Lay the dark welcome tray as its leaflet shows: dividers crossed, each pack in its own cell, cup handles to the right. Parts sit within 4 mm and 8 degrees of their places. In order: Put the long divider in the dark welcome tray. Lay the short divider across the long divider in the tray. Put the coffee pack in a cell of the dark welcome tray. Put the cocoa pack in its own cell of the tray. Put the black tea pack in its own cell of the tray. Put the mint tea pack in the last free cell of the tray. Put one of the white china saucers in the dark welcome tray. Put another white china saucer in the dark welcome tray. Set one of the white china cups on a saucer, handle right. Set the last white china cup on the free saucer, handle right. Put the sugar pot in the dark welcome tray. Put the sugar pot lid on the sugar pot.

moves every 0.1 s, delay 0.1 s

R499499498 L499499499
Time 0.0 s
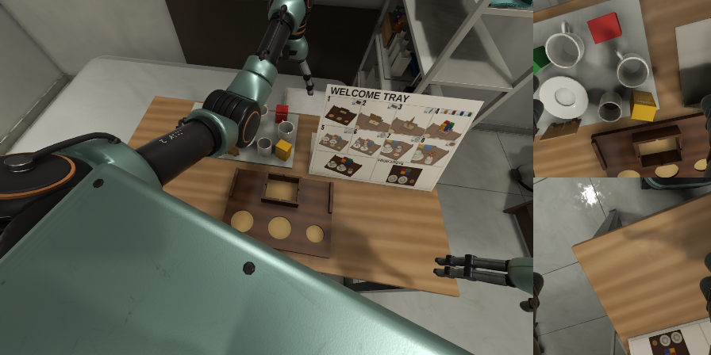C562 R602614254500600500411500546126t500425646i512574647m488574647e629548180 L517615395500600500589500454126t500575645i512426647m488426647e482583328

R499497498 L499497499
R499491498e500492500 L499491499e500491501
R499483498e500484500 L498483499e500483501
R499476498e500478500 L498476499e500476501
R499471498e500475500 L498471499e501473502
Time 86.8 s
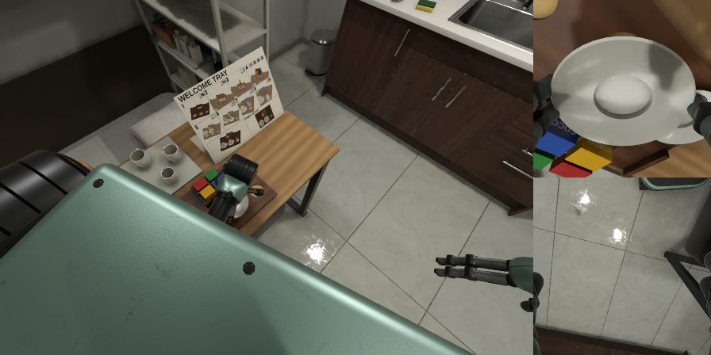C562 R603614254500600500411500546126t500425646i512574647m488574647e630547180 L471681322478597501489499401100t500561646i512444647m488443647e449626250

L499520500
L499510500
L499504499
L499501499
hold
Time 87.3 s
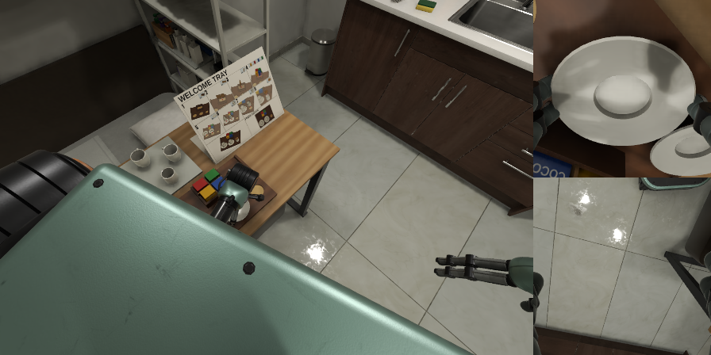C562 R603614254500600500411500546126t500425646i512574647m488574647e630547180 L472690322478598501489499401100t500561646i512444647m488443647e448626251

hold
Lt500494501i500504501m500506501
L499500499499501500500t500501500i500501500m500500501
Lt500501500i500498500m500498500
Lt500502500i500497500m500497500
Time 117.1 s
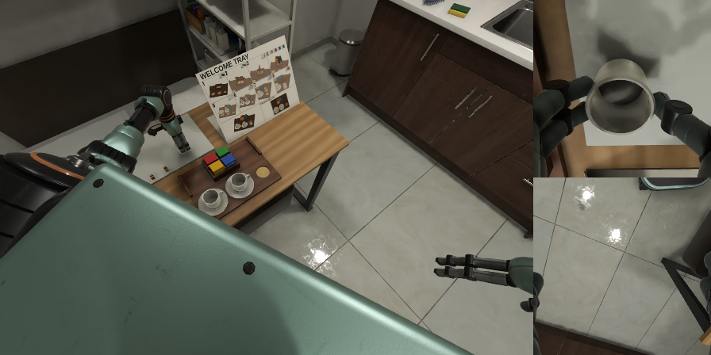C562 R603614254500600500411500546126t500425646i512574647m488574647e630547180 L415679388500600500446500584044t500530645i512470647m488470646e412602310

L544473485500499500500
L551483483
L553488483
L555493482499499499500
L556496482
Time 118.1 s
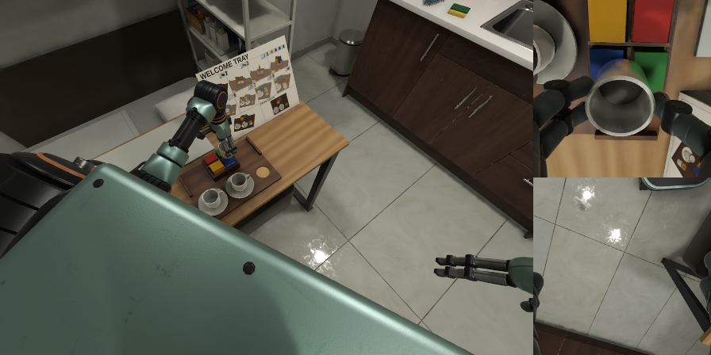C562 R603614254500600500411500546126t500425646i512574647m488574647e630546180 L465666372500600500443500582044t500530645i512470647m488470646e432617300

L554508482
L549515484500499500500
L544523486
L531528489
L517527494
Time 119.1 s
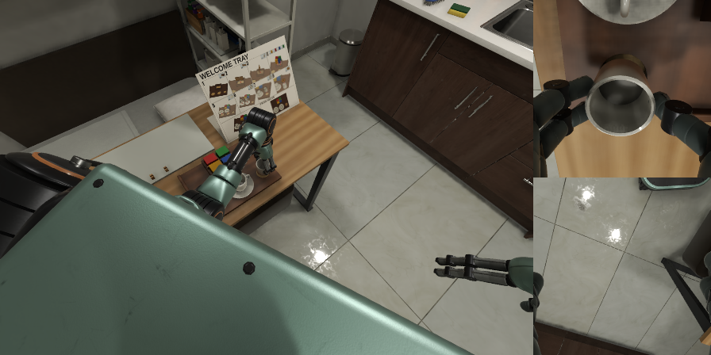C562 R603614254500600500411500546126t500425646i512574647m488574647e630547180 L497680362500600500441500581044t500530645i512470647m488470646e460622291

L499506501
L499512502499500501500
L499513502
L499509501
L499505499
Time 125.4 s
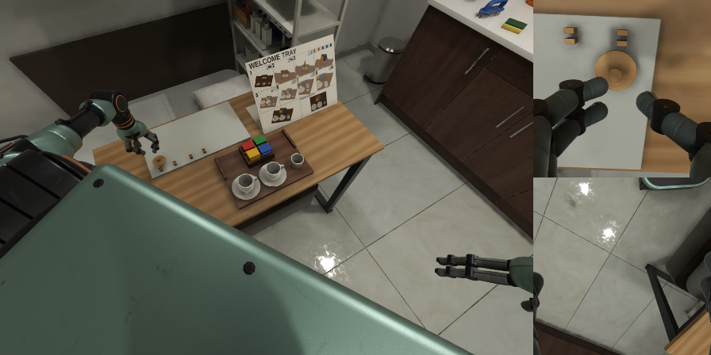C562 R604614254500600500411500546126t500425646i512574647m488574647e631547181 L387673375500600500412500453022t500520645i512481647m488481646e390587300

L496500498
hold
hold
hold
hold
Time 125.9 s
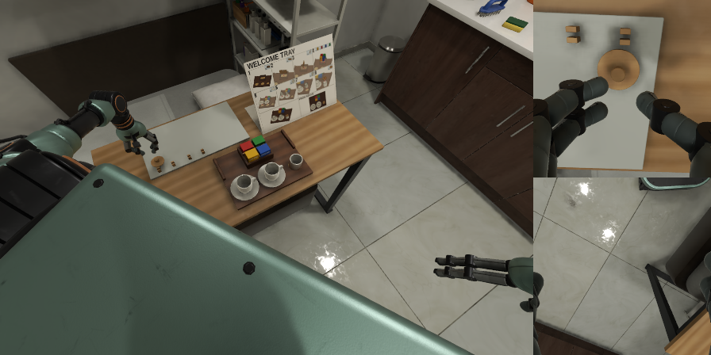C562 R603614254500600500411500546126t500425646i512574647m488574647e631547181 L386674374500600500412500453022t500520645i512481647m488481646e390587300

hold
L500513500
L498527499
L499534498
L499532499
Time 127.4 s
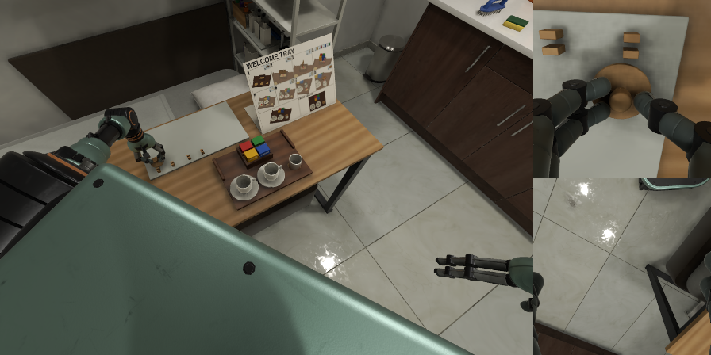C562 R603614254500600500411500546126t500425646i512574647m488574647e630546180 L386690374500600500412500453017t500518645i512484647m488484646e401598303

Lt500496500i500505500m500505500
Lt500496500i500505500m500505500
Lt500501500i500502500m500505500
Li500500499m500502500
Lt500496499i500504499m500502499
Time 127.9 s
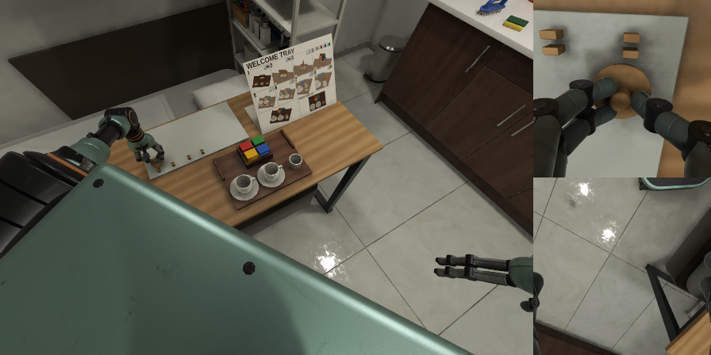C562 R603614254500600500411500546126t500425646i512574647m488574647e630546180 L386690374500600500412500453010t500515646i512487647m488489647e401598304

Lt500490497i500506498m500504498
L500498499
L500490499i500506498m500504498
L500479499m500505498
L506469499i500507497
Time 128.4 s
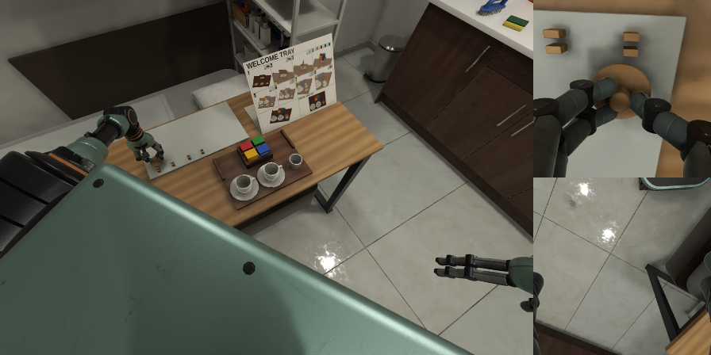C562 R603614254500600500411500546126t500425646i512574647m488574647e630546180 L386687374500600500412500453008t500514645i512488647m488489646e400597303

L515464498t500492497
L531467497i500508497m500506498
L543473497t500490496m500507497
L551481498i500509497
L554487498
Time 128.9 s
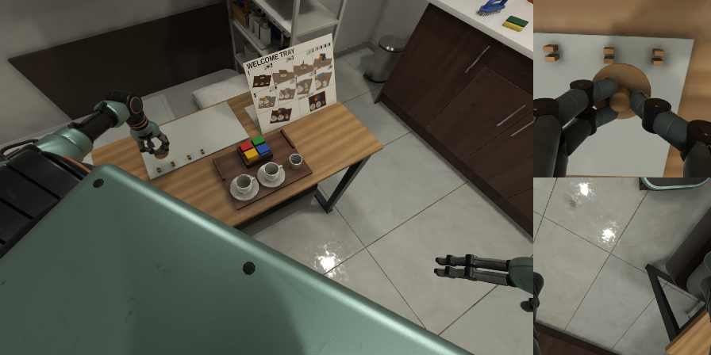C562 R603614254500600500411500546126t500425646i512574647m488574647e630546180 L400672374499600500412500453007t500514645i512488647m488490646e390589299

L555493498
L555496498
L555498497
L555498497
L555498497
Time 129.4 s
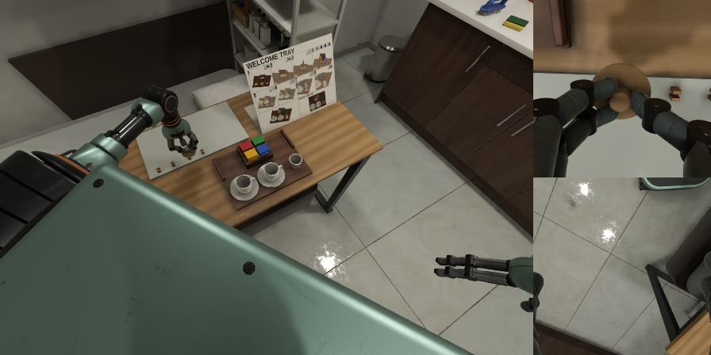C562 R603614254500600500411500546126t500425646i512574647m488574647e630546180 L428670373500600500412500453007t500514645i512488647m488490646e400600298

L555499498
L554499498
L554499498
L553499497
L554500497
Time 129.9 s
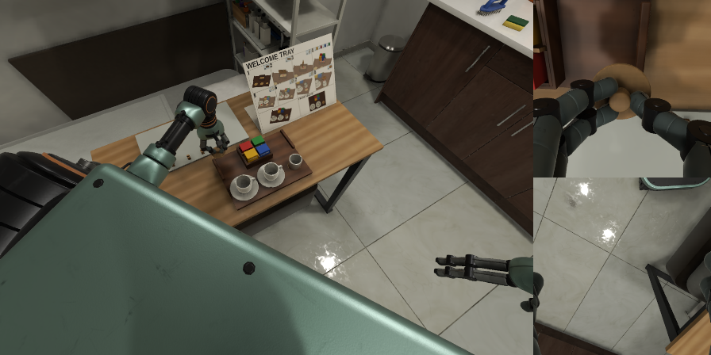C562 R603614254500600500411500546126t500425646i512574647m488574647e630546180 L457670372500600500412500453007t500514645i512488647m488490646e422614299

L554500497
L554499498
L554499498
L554499498
L554499497
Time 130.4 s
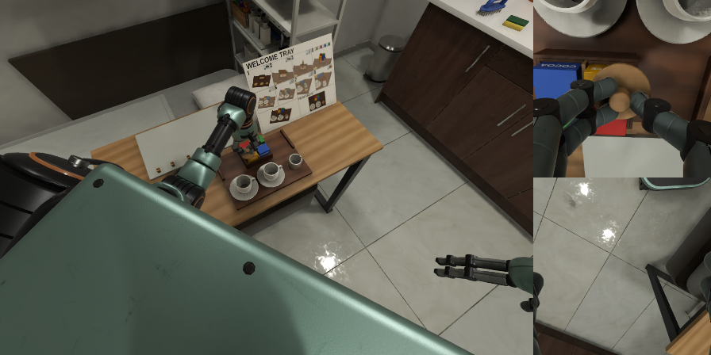C562 R603614254500600500411500546126t500425646i512574647m488574647e630546180 L485670371500600500412500453007t500514645i512488647m488490646e449620300

L553499497
L554499498
L553499498
L552500498
L550503498
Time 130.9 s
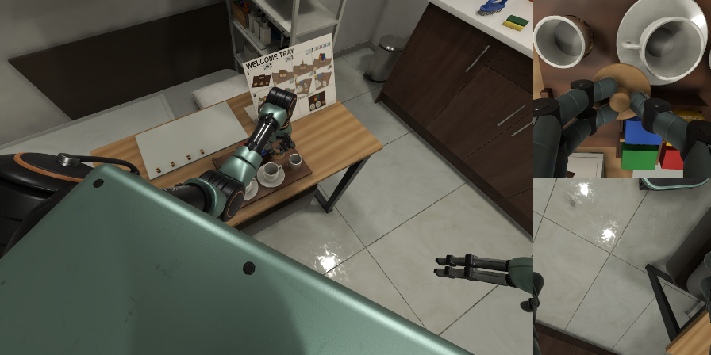C562 R603614254500600500411500546126t500425646i512574647m488574647e629546180 L513670370499600500412499453007t500514645i512488647m488490646e472615301

L539508498
L526511498
L512508499
hold
hold
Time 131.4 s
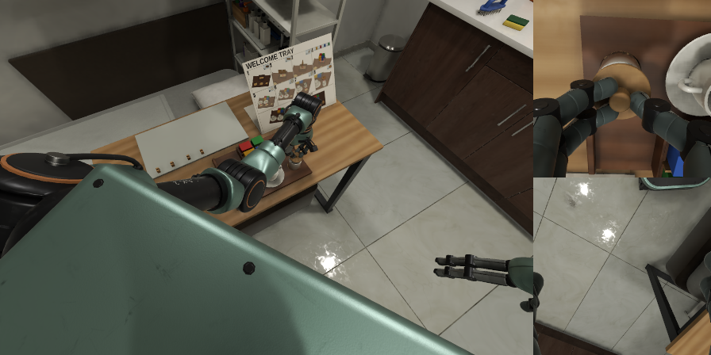C562 R602614254500600500411500546126t500425646i512574647m488574647e629546180 L529674370499600500412499453007t500514645i512488647m488490646e484608304

hold
L498500499
hold
L498500500
L497499501
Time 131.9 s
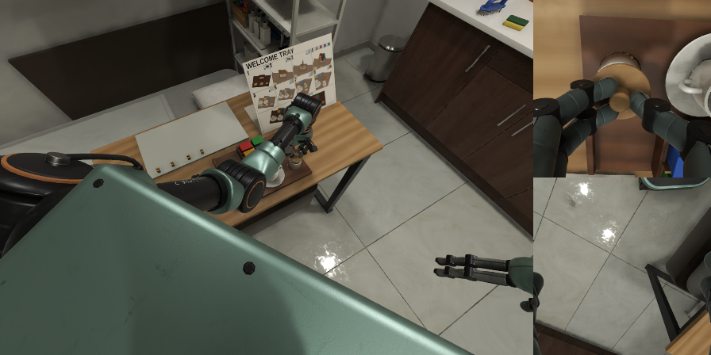C562 R602614254500600500411500546126t500425646i512574647m488574647e629546180 L529674370500600500412500453007t500514645i512488647m488490646e485608303

hold
L498499500
hold
hold
L499505501499500499500
L499511502
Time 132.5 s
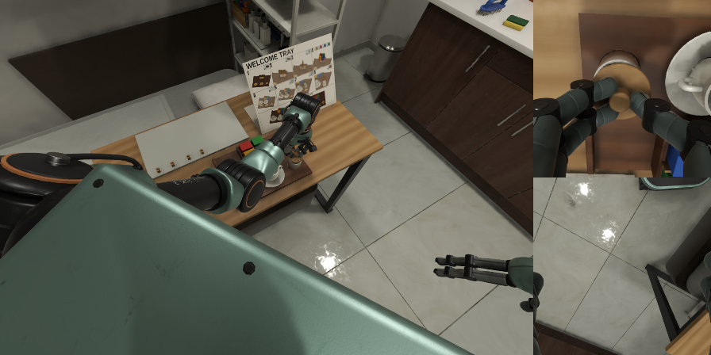C562 R602614254500600500411500546126t500425646i512574647m488574647e629546180 L528674370500600500412500453007t500514645i512488647m488490646e484608304

L498512501499500499500
L499510500
L499505500
hold
Li500509496m500505498
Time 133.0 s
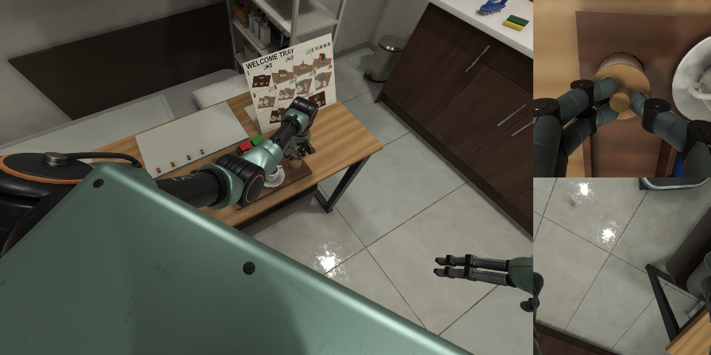C562 R603614254500600500411500546126t500425646i512574647m488574647e629546180 L528679371501600499412500453007t500514645i512488647m488490646e484606306

hold
Lt500492497i500507498m500504499
Lt500497499i500502499m500501499
L498500499500501499500t500501500i500499500m500499500
Lt500502500i500498500m500498500
Lt500504500i500497500m500497500
L499501499t500505500i500496500m500496500
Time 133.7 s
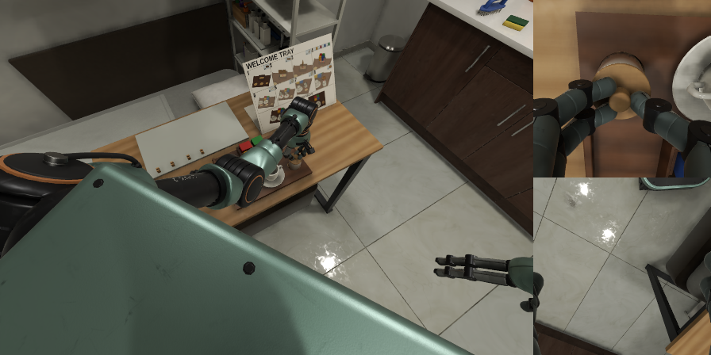C562 R603614254500600500411500546126t500425646i512574647m488574647e629546180 L528679371502600499411501454010t500515645i512487647m488489646e484607306

L499499499t500514500i500486500m500485500
L498491499t500525500i500477499m500478500
L497480499t500535499i500469499m500470500
L494469502500500500500t500529499i500472499m500471500
L488464506t500525500i500473500m500472500
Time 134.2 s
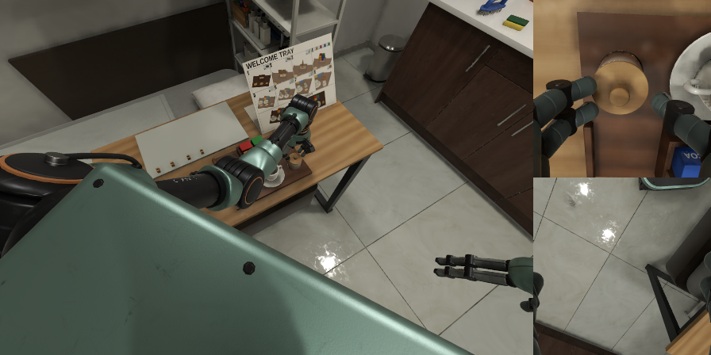C562 R602614254500600500411500546126t500425646i512574647m488574647e629546180 L528676371502600499411501454053t500538645i512467646m488469647e483608305

L475465514t500522500i500476500m500477500
L464472521t500520501i500480501m500479501
L456480525500500501500
L453487527i500490500m500489500
L454494527t500503500m500494499
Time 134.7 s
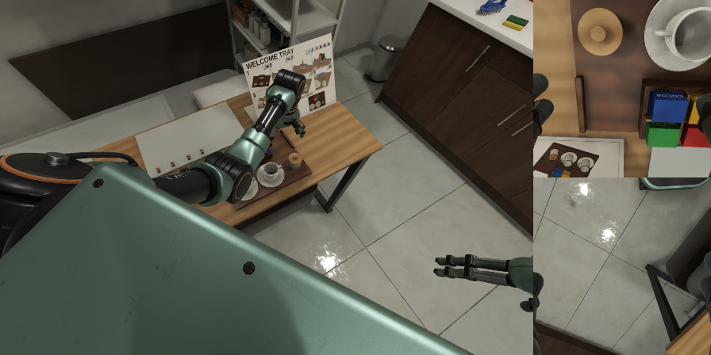C562 R602614254500600500411500546126t500425646i512574647m488574647e629546180 L517661378501600499411501454121t500571646i512433647m488434647e476608310

L453496528t500501500
L453497528501499500500
L452499527
L453499527
L454499526
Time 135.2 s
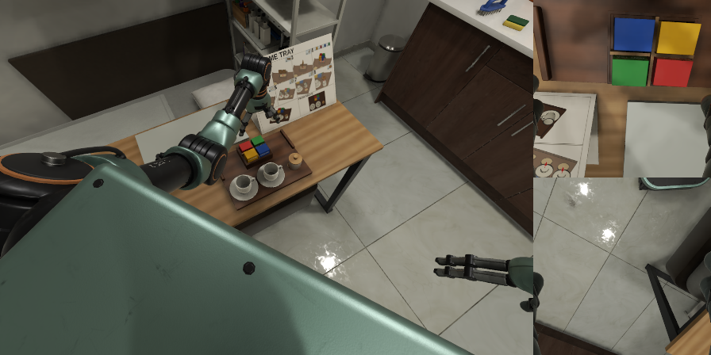C562 R603614254500600500411500546126t500425646i512574647m488574647e629546180 L491659393501600500412500453126t500575646i512426647m488426647e461605319

L461499521
L472499515501500501500
L485499508
hold
hold
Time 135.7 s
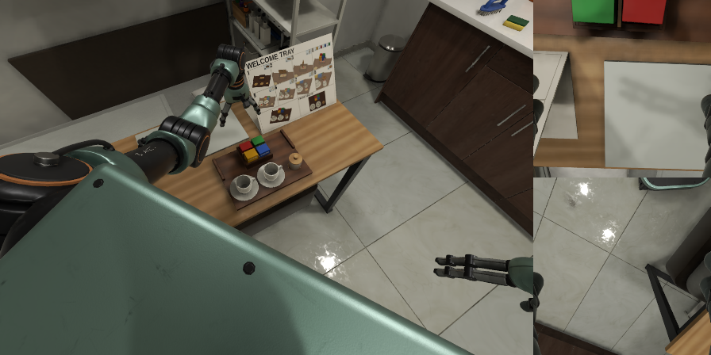C562 R603614254500600500411500546126t500425646i512574647m488574647e630546180 L475659403500600500412500453126t500575646i512426647m488426647e454599326

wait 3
L500499499
hold
L500498499
hold
hold
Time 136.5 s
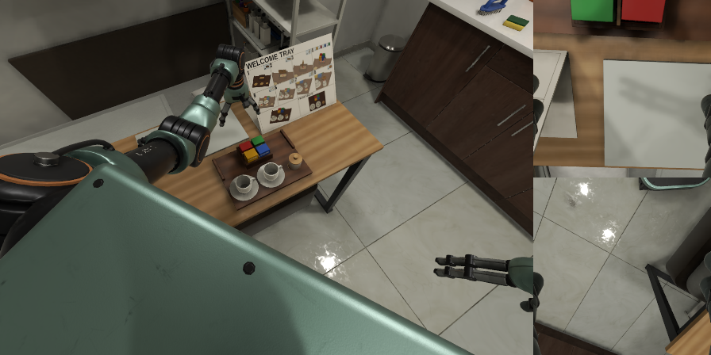C562 R603614254500600500411500546126t500425646i512574647m488574647e630546180 L475659403500600500412500453126t500575646i512426647m488426647e454599326

hold
hold
hold
hold
hold
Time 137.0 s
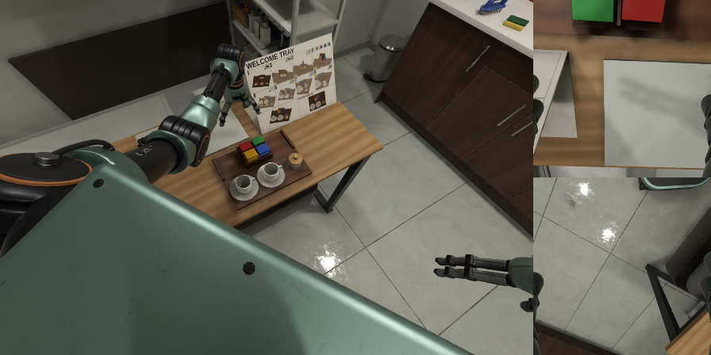C562 R603614254500600500411500546126t500425646i512574647m488574647e630546180 L475659403500600500412500453126t500575646i512426647m488426647e454599326

hold
hold
hold
hold
hold
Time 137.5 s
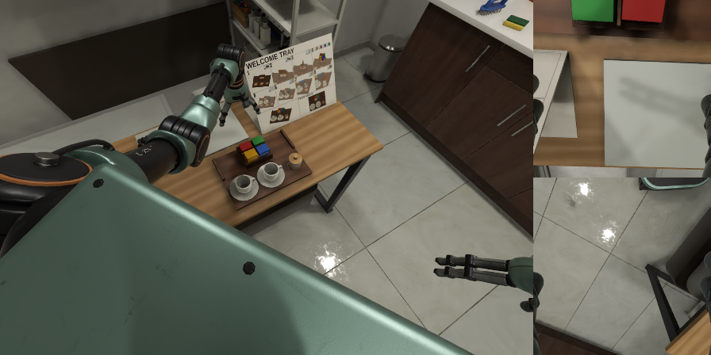C562 R603614254500600500411500546126t500425646i512574647m488574647e630546180 L475659403500600500412500453126t500575646i512426647m488426647e454599326

done
